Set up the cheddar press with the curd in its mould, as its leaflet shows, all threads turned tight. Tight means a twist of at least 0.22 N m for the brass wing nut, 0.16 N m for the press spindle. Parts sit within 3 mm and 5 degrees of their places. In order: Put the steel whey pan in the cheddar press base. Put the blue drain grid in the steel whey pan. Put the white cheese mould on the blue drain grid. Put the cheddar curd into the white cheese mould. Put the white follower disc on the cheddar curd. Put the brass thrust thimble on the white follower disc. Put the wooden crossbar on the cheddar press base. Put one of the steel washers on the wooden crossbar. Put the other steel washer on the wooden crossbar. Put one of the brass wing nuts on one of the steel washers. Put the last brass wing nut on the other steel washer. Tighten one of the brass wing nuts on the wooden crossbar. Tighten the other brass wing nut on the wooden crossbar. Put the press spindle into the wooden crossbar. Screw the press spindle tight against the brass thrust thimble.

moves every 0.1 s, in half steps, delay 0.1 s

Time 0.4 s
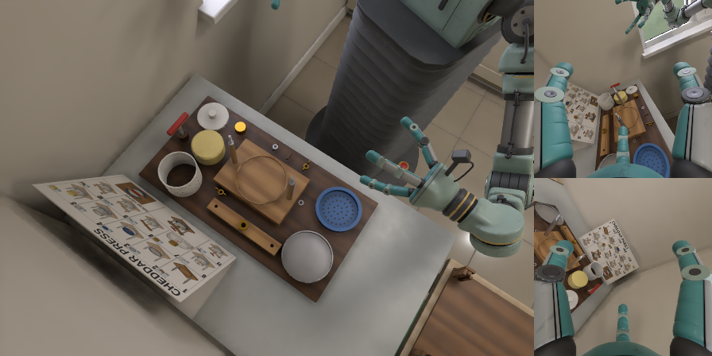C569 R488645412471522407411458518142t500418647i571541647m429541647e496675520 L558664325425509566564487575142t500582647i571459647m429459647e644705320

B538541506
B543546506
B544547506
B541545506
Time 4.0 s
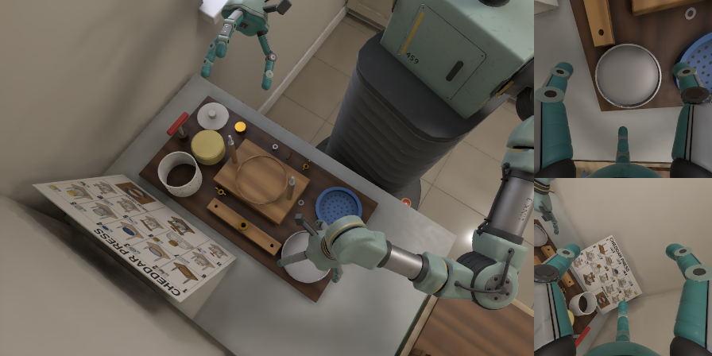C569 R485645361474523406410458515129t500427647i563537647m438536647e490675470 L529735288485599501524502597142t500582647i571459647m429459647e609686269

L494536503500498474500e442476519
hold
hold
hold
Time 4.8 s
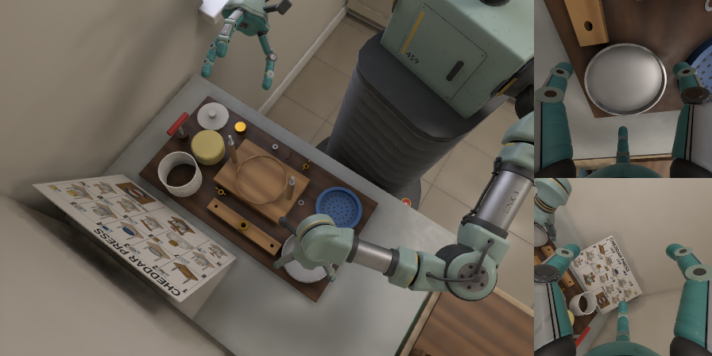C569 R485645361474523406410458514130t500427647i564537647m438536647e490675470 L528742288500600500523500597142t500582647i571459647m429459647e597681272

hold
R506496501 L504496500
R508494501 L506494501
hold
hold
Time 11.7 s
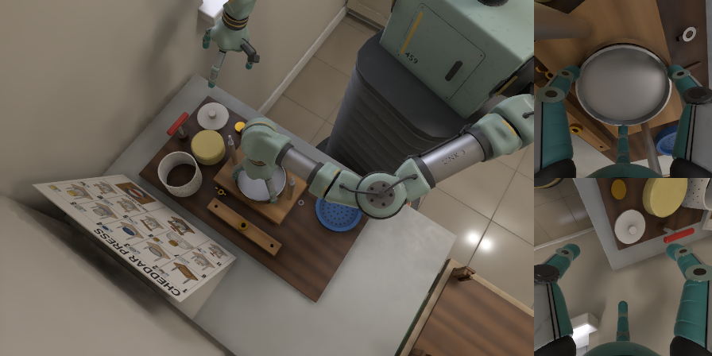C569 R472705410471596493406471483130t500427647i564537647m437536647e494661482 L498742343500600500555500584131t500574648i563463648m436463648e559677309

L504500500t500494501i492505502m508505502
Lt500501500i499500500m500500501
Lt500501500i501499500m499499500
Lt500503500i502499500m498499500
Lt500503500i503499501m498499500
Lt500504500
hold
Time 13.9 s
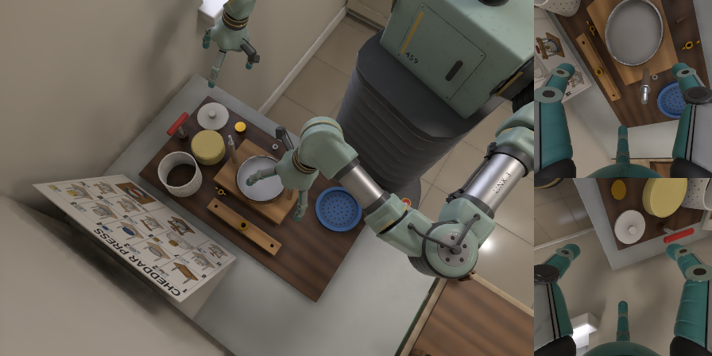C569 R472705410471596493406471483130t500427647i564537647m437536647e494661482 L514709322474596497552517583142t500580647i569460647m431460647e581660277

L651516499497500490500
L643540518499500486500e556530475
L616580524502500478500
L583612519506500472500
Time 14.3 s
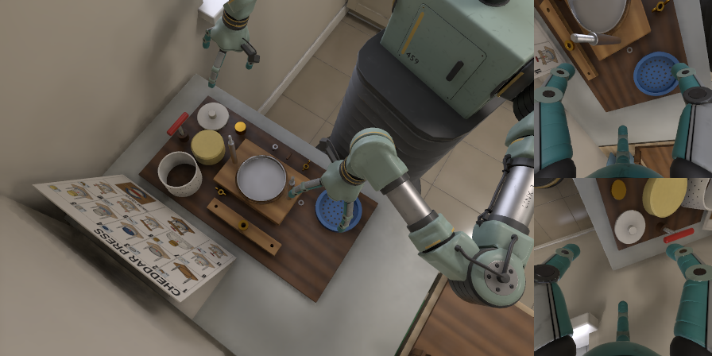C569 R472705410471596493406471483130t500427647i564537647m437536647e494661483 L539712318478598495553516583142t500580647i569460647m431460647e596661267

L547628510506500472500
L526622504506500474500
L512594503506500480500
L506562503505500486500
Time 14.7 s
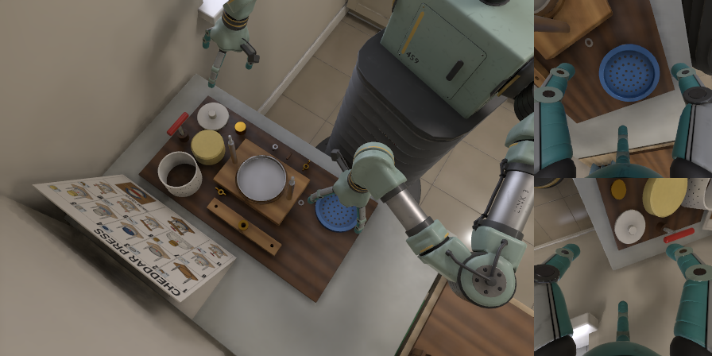C569 R472705410471596493406471483130t500427647i564537647m437536647e494661483 L551733321494600498554505584142t500580647i569460647m431460647e599673268

L504530502
hold
hold
L502498498
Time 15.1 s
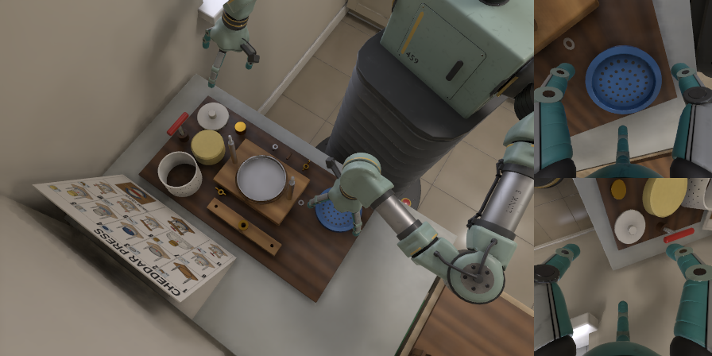C569 R472705410471596493406471483130t500427647i564537647m437536647e494661483 L551741321501600500555500584142t500580647i569460647m431460647e599678270

hold
hold
hold
L502510500
L500522500e503522506
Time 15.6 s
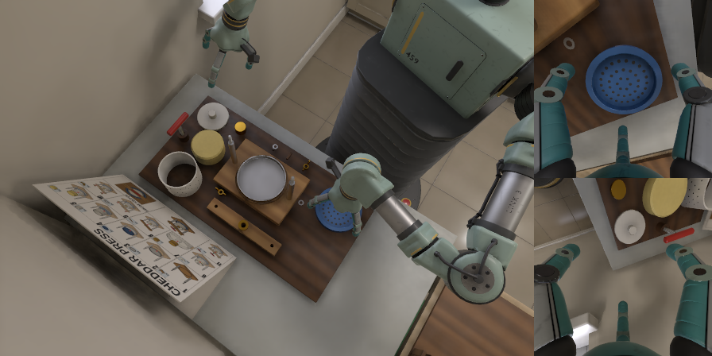C569 R472705410471596493406471483130t500427647i564537647m437536647e494661483 L551741321500600500555500584142t500580647i569460647m431460647e599678270

L500532500
L502532500500500502500
L502522500
hold
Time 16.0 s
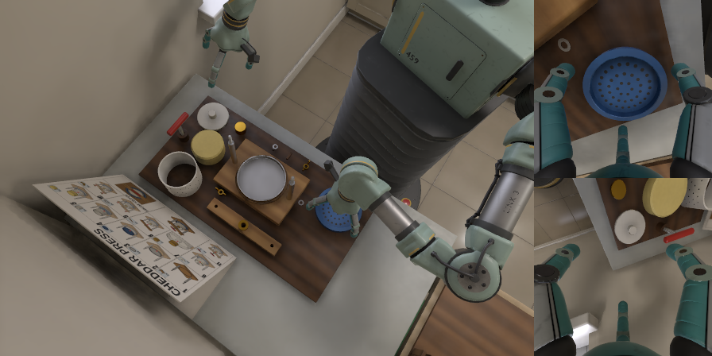C569 R472705410471596493406471483130t500427647i564537647m437536647e494661483 L551746321500600500555500584142t500580647i569460647m431460647e600682271

hold
hold
Lt500495500i496502500m502502499
Lt500487500i490506500m509506499
Li490506500m509506500
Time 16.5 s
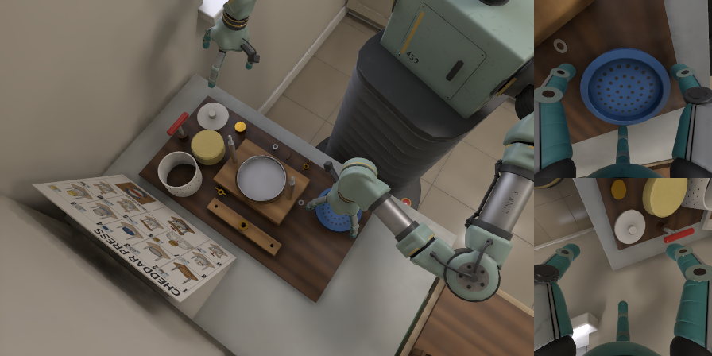C569 R472705410471596493406471483130t500427647i564537647m437536647e494661483 L551747321500600500555500584139t500577647i567461647m432461647e600683271

Lt500491500i490506500m510505500
Lt500504501i499501501m502501501
Lt500499502i493504502m508504502
Lt500493502i487507503m514508503
Lt500490502i485508503m515508503
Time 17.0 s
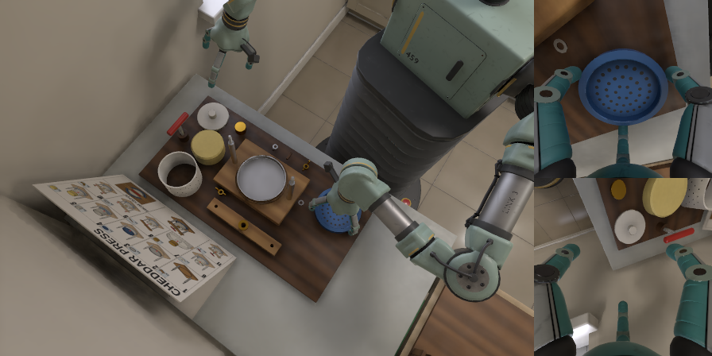C569 R472705410471596493406471483130t500427647i564537647m437536647e494661483 L551748321500600500555500584126t500572647i561465647m438465647e600683271

hold
hold
L504484498
L504466498
L502430500
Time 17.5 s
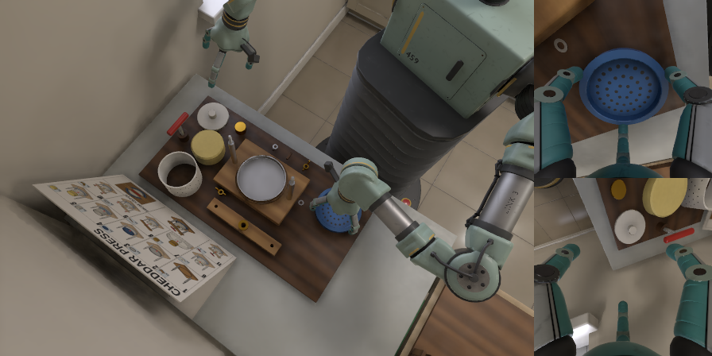C569 R472705410471596493406471483130t500427647i564537647m437536647e494661483 L551746321500600500554500584123t500571648i560466648m440466648e600682271

L502396500
L502366500e479420486
L502348500e479410488
L502340502
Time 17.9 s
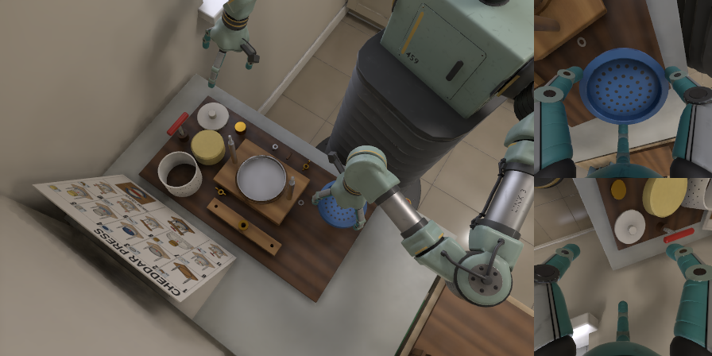C569 R472705410471596493406471483130t500427647i564537647m437536647e494661483 L551728321499600500554501584123t500571648i560466648m440466648e598672269

L496338504
L473350512
L442370523
L402412540e413436555
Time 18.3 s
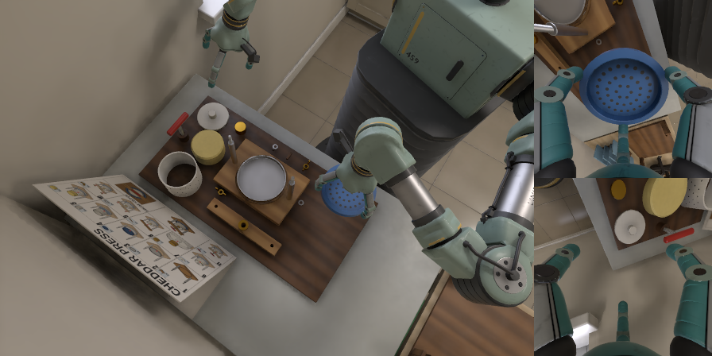C569 R472705410471596493406471483130t500427647i564537647m437536647e494661483 L548701322499600500555501584123t500571648i560466648m440466648e594654268

L373450551e395460577
L357482558e388482593
L352496560
L354504560
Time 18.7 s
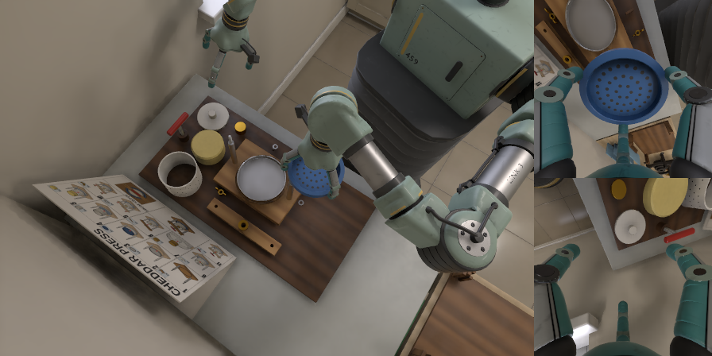C569 R472705410472596493406471484130t500427647i564537647m437536647e494662482 L522692332501600500554499584123t500571648i560466648m440466648e572644284

L361518556
L384556546
L413596533
L452634518e470600550
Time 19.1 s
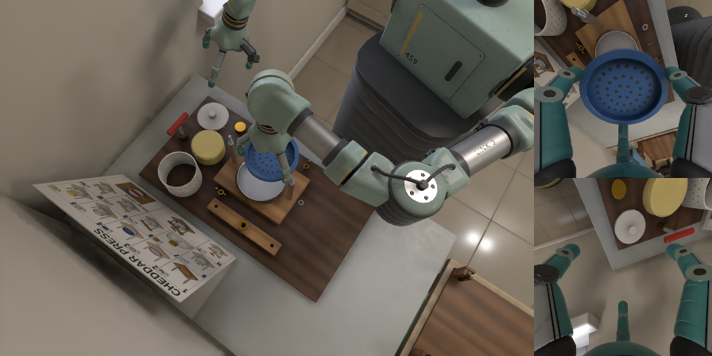C569 R472705410471596493406471483130t500427647i564537647m437536647e494661482 L502698341501600500554499584123t500571648i560466648m440466648e561643299

L479650506
L498648500
L506634497
L506598499
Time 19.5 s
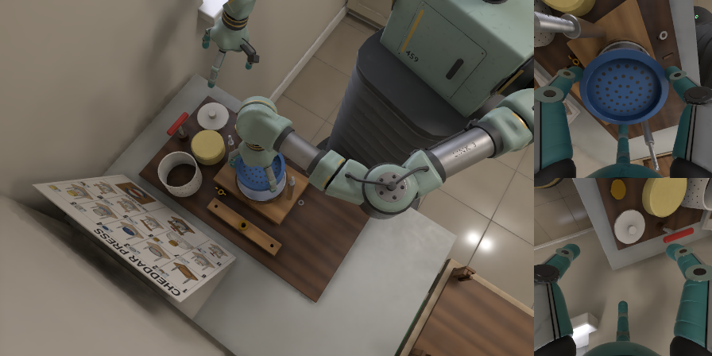C569 R472705409471596493406471483130t500427647i564537647m437536647e494660482 L497723342500600500554500584123t500571648i560466648m440466648e557660305

L504564500
L502530500
hold
hold
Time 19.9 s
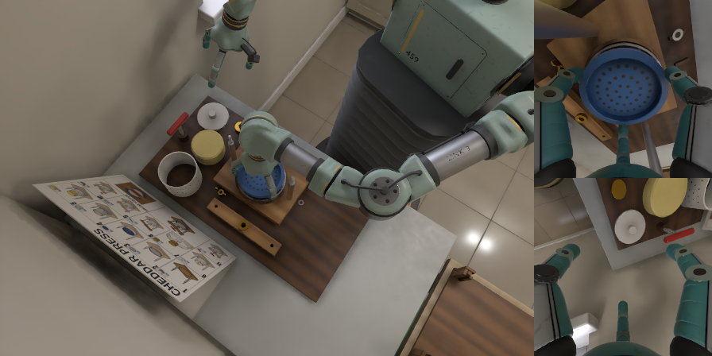C569 R472705410471596493406471483130t500427647i564537647m437536647e494660483 L497735343500600500555500584123t500571648i560466648m440466648e558670307

hold
L504496500
hold
L504498500
L504502502
L506506503
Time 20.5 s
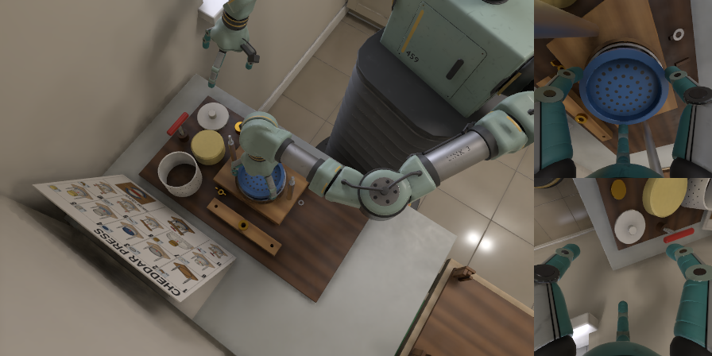C569 R472705410471596493406471483130t500427647i564537647m437536647e494660482 L497735342500600500554500584123t500571648i560466648m440466648e559670307

L506508501
L506508501
L504510500i486506502
L504510500
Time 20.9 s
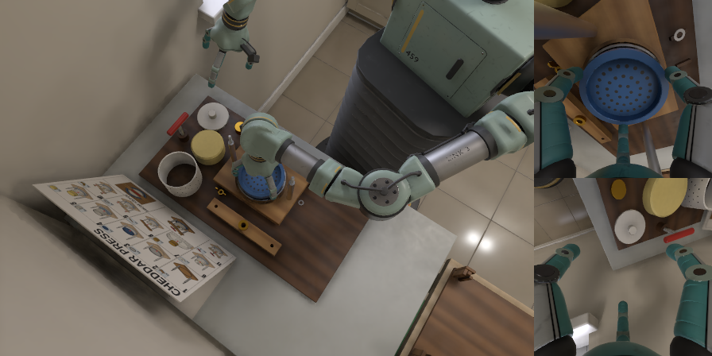C569 R472705410471596493406471483130t500427647i564537647m437536647e494660482 L498737343500600500555500584123t500571648i560466648m440466648e559671307

L504510500
L502508500
L502508500
L502506500
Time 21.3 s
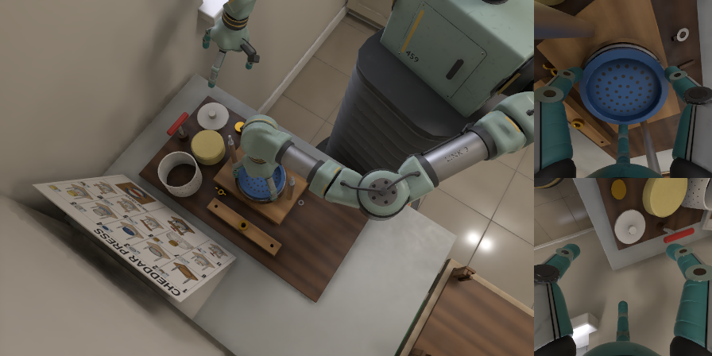C569 R472705410471596493406471483130t500427647i564537647m437536647e494660482 L498739343500600500554500584123t500571648i560466648m439466648e559672307

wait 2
Lt500493501i490504501m511505501
Lt500498501i497502501m504502501
Lt500501500i501500500m499500500
Lt500502500i502499500m498499500
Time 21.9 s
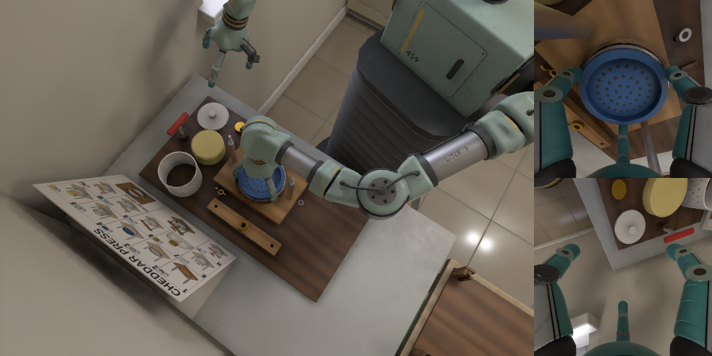C569 R472705410471596493406471483130t500427647i564537647m437536647e494661482 L497740343500600500555500584125t500572648i561466648m439465647e559673308

Lt500503500i502498500m497498500
Lt500504500i503498501m496498501
Lt500505499i504497500m495497500
L504498500t500503499i503498499
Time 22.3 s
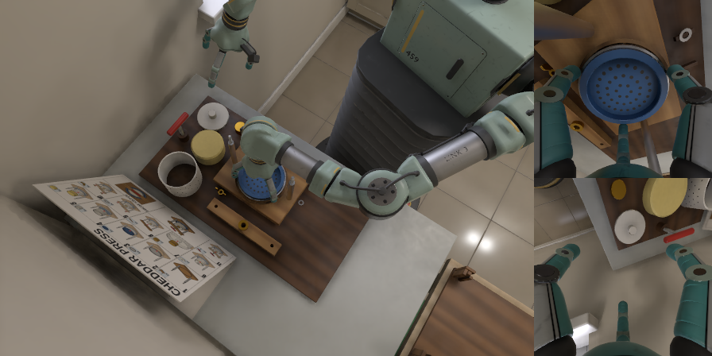C569 R472705410471596493406471483130t500427647i564537647m437536647e494661482 L498740343500600500555500584134t500576648i564464648m435463648e559673308

Li502498499m499499499
Lm500499499
Li501499499
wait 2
Li501499500
Lt500501500i502499500m499499500
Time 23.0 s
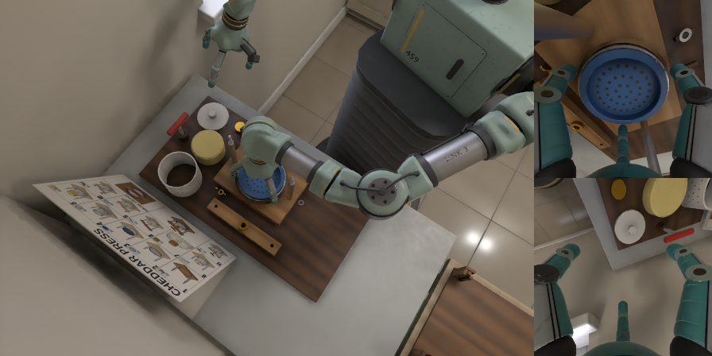C569 R472705410471596493406471483130t500427647i564537647m437536647e494660482 L498741343500600500555500584141t500579647i568460646m432461647e559673308

Lt500502500i503498500m497499500
Lt500503500i503498500m497498500
Lt500503500
Lm499499500
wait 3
R497500486500502500500 L504484498500500504500t500491500i492505500m508505500
R489502467498504500500 L504466498499500508500t500488500i489506500m511506500
R472508431494506497500 L506434495499500516500t500489500i490506500m510506500
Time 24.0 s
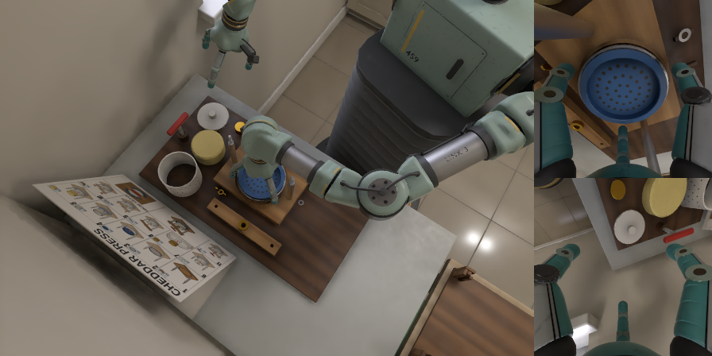C569 R471705409471596493406471484130t500427647i564537647m437536647e493661482 L498739343499600500555501584138t500577647i567461647m433461647e559673308

R456512400492508497500e456526406 L513406487498500522500t500492500i491506500m509506500
R443516371490510497500e450518383 L526382472498500528500t500494500i490506500m510506500
R436518356490512499500e451506369 L540374453495500530500t500495500i490506500m510506500e547444416
R433518350488514499500e459506364 L558384427494500526500t500494500i491505500m509505500e564446405
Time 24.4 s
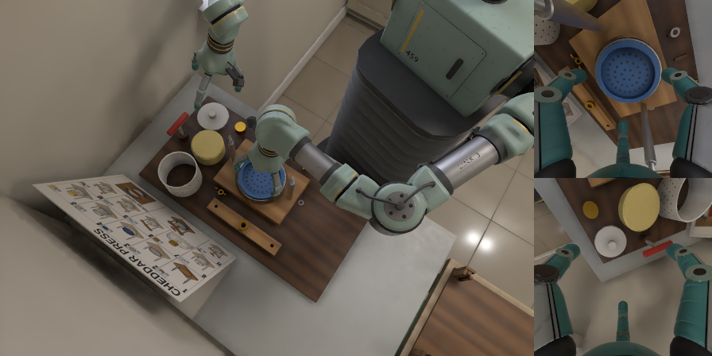C569 R463708391473596490404472490130t500427647i564537647m437536647e486665468 L500723340485599499554510584111t500566647i554469647m446469647e563666298

R435520350488514499500e468502363 L572404408492498519500t500493500i496502500m504502500e578452404
R436522356488514499500e479506366 L582434391491498513500t500492500i497501500m503501500e590460405
R439522362486512499500e487502370 L588460383489498507500t500501500i498501500m502501500e600470412
R444524375486510501500e496510381 L591480377490500501500t500499500i492505500m508505500e609480421
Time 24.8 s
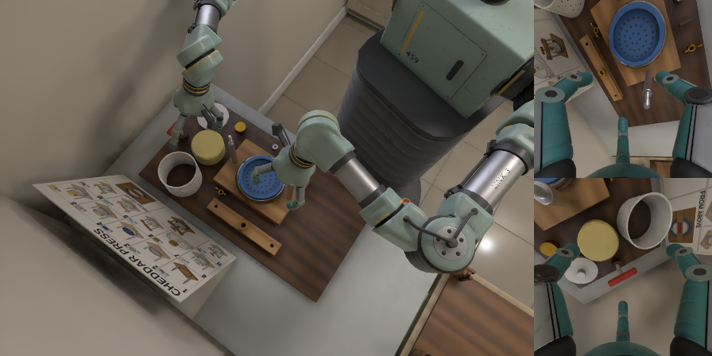C569 R450712364474596487404474500130t500427647i564537647m437536647e480665444 L511707323472596494551520583097t500558647i548472647m452472647e576657281

R451528391486510505500e505516396 L593490375490498499500t500497500i499500500m500501500e609486425
R466530423487508509500e506520430 L593492375490498497500t500496500i498501500m502501500e618488436
R482530454487504511500e505518464 L593494377488498497500t500496500i503498500m497498500e617488444
R494520481 L586494387490498497500
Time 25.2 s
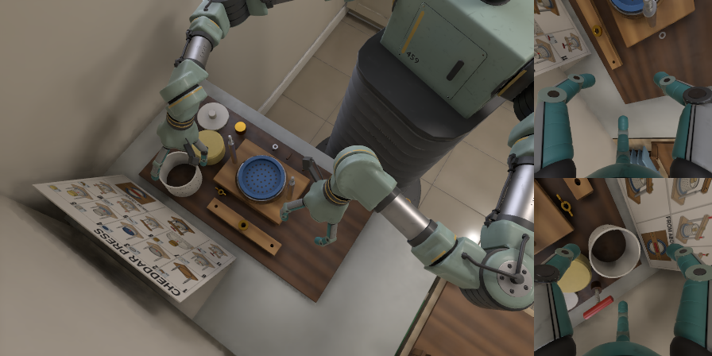C569 R442718346471594481404472508130t500427647i564537647m437536647e480666426 L527706300472595487551526582091t500556647i545474647m455474647e596653267

L573494402490498497500
L554494428
L536498453496500500500
L518498475498500500500
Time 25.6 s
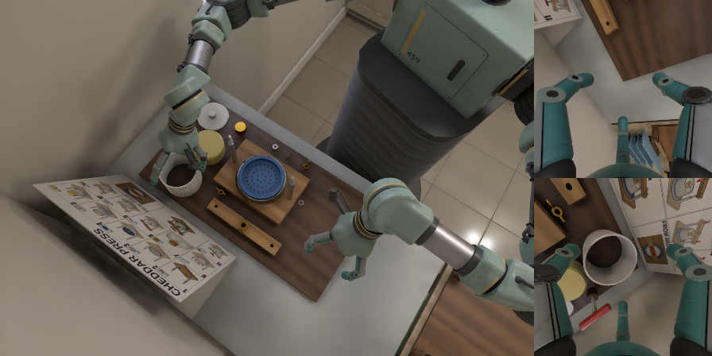C569 R441719344468592478405470508130t500427647i564537647m437536647e480668425 L539705284474595483550529581092t500555647i547473647m453473647e615651260

R502498502
hold
hold
hold
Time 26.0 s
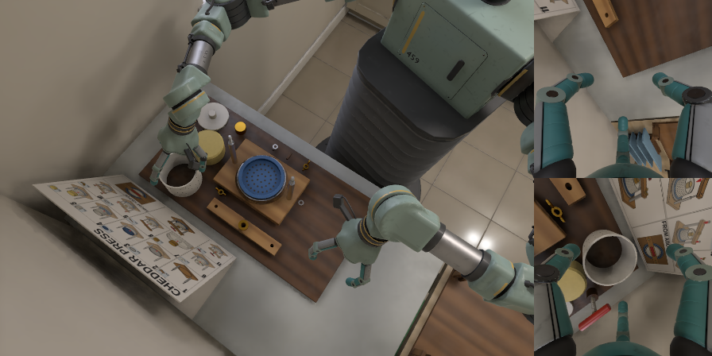C569 R441720344469592478405470508130t500427647i564537647m437536647e480668425 L540705281474595482550529581092t500555647i547473647m453473647e618651259

hold
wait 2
R500498502
hold
hold
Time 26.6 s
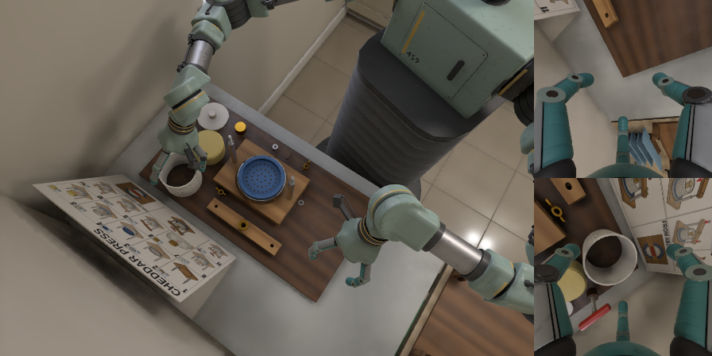C569 R441720344469592478405470508130t500427647i564537647m437536647e480668425 L540705282474595482550529581092t500555647i547473647m453473647e618651259

R502496502
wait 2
R504508502
R504520502
R504542502
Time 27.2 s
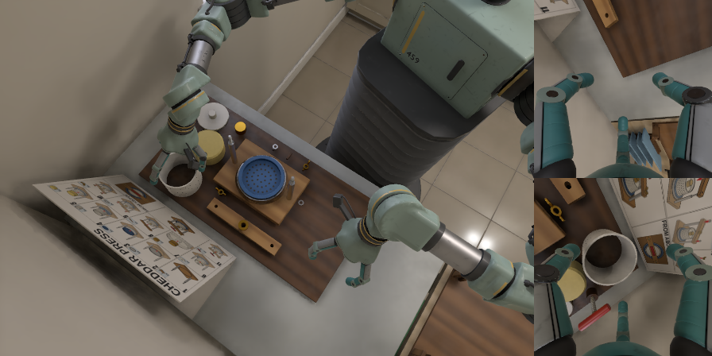C569 R441720345469592478405470508130t500427647i564537647m437536647e480668425 L540705282474595482550529581092t500555647i547473647m453473647e618651259

R502558502
R502570502
R502570502
R504556502
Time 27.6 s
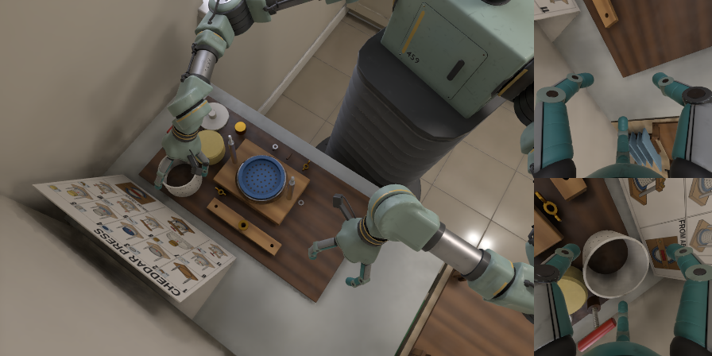C569 R441731345469592478405470508130t500427647i564537647m437536647e481673425 L540705282474595482550529581092t500555647i547473647m453473647e618651259

R502540502
R502522502
hold
hold
